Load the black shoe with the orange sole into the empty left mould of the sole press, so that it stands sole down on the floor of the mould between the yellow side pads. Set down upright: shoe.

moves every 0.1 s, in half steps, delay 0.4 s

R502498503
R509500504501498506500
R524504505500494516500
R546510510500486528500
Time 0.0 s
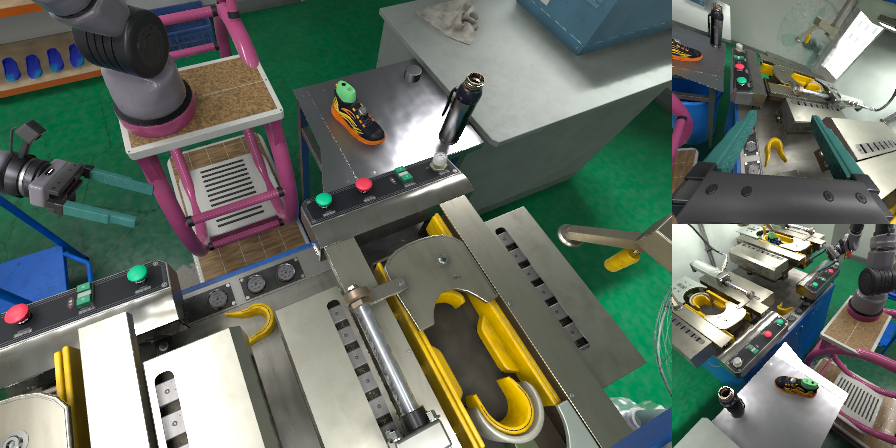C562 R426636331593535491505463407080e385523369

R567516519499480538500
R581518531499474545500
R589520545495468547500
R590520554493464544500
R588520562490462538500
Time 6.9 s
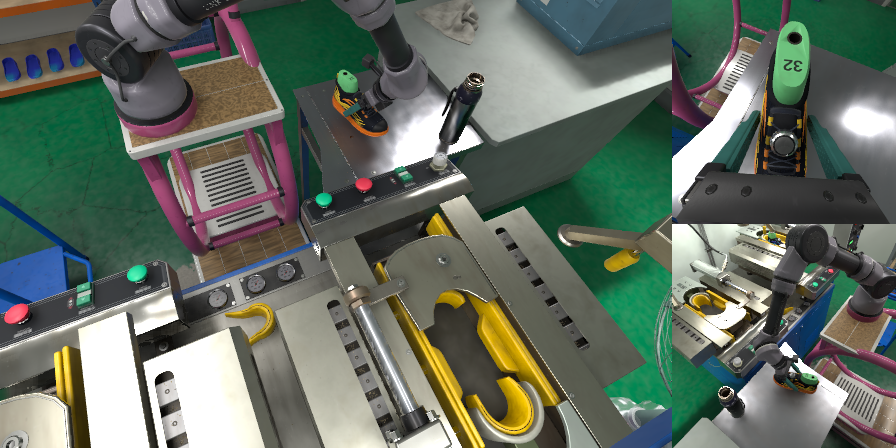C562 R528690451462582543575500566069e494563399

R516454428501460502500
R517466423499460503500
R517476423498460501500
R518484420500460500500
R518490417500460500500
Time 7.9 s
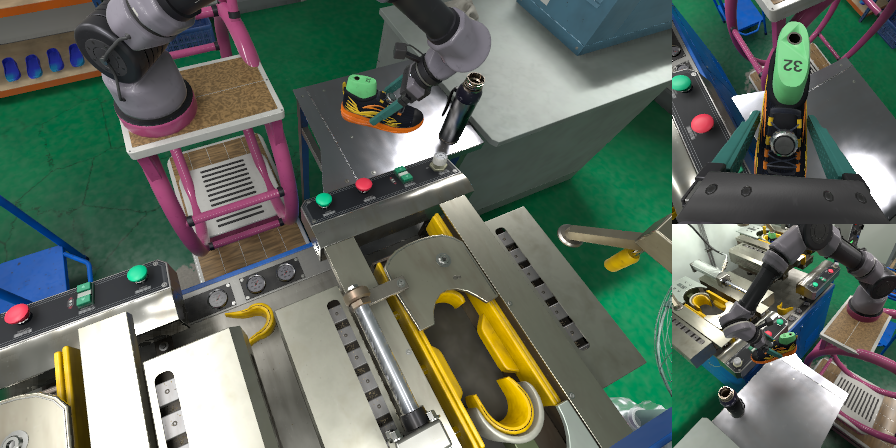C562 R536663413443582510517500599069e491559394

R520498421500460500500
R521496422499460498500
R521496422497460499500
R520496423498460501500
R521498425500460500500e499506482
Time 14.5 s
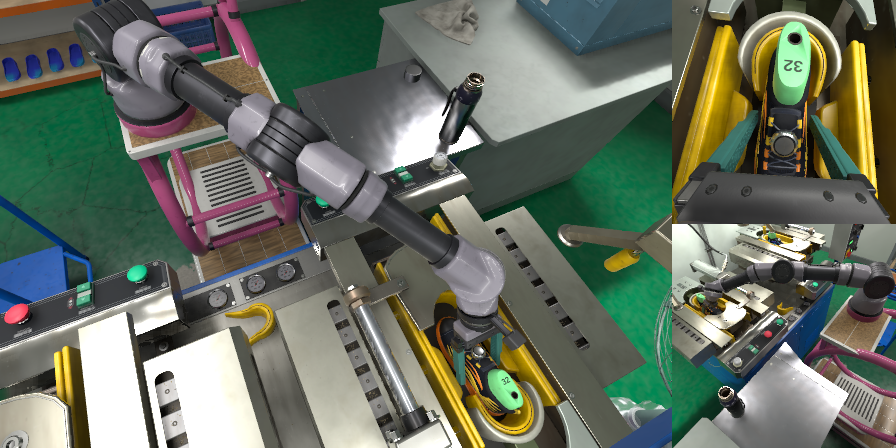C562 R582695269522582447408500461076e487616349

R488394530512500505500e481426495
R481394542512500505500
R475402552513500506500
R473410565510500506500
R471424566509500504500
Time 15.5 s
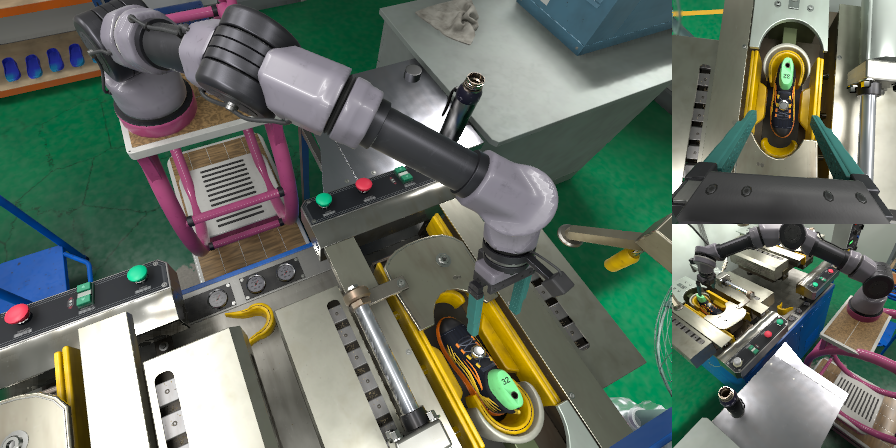C562 R574651287517590460408500460080e476576350

hold
R498498501
hold
hold
hold
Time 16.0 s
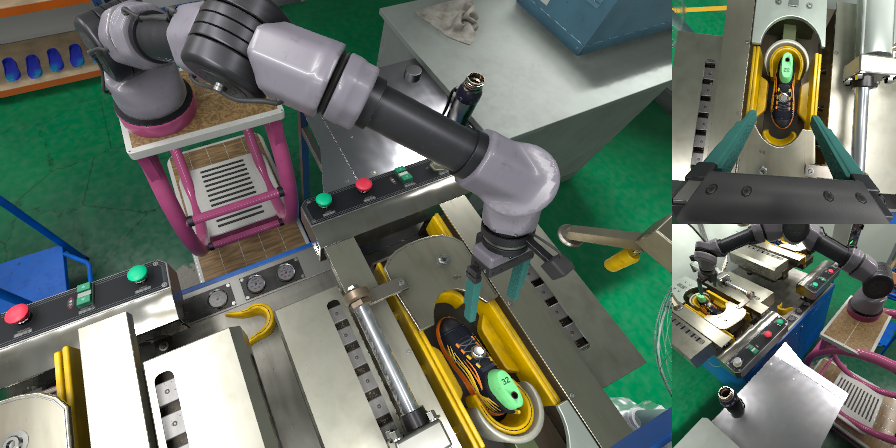C562 R574649289517590460408500460080e475573351

hold
hold
hold
hold
hold
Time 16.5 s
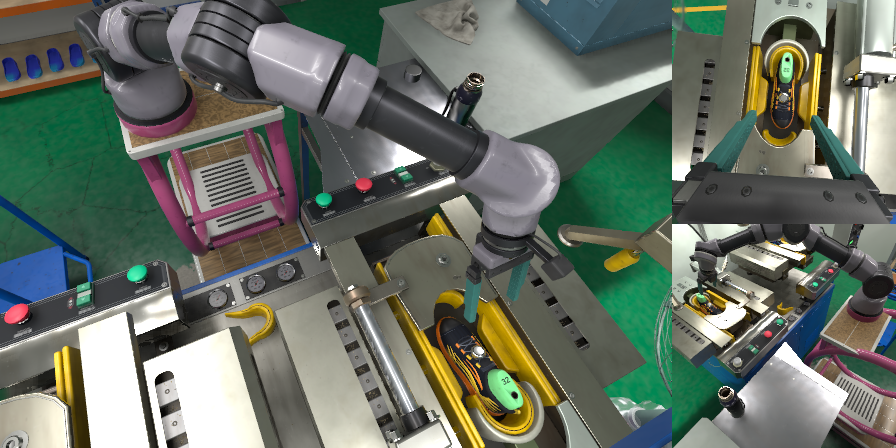C562 R574649289517590461408500460080e475573351

done
